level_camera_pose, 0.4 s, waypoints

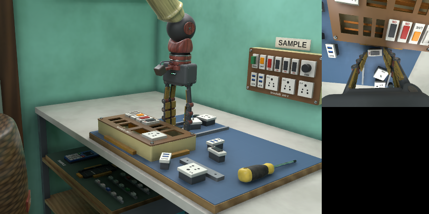R 58 319 1060, 0 100 0, -73 0 69, 55. Camera 380, 1 25 97, 100 -2 0
R515580515500600500427500569055

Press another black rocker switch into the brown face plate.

R515580515501600501427500568038
